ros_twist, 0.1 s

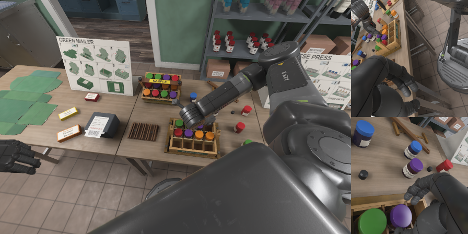R 302 -299 893, 1 -3 -100, 30 -95 3, 47, tips 15 16 125, 24 77 125, 7 78 126, -10 41 64, -22 40 58. L 334 320 1047, 0 0 -100, 33 94 0, 10, tips 15 -34 125, 24 -60 125, 6 -59 125, -10 -40 66, -21 -39 59. Base. Head -27 56. Camera 55 -31 1460, 50 -25 -83, -45 -89 0

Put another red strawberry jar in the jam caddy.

right_twist: {linear: {x: -0.022, y: -0.196, z: 0.030}, angular: {x: 0.00, y: -0.01, z: 0.40}}
right_gripper: {position: 0.047}
right_thumb: {thumb_x: 0.007, thumb_y: 0.017, thumb_z: 0.000}
right_index: {index_x: 0.000, index_y: 0.000, index_z: 0.000}
right_middle: {middle_x: 0.000, middle_y: 0.000, middle_z: 0.000}
right_ring: {ring_x: 0.000, ring_y: 0.000, ring_z: 0.000}
right_little: {little_x: 0.000, little_y: 0.000, little_z: 0.000}
left_twist: {linear: {x: 0.002, y: 0.004, z: -0.002}, angular: {x: 0.00, y: 0.00, z: 0.00}}
left_gripper: {position: 0.010}
left_thumb: {thumb_x: 0.000, thumb_y: 0.000, thumb_z: 0.000}
left_index: {index_x: 0.000, index_y: 0.000, index_z: 0.000}
left_middle: {middle_x: 0.000, middle_y: 0.000, middle_z: 0.000}
left_ring: {ring_x: 0.000, ring_y: 0.000, ring_z: 0.000}
left_little: {little_x: 0.000, little_y: 0.000, little_z: 0.000}
cmd_vel: {linear: {x: 0.000, y: 0.000}, angular: {z: 0.00}}
head: {pan: 0.00, tilt: 0.00}
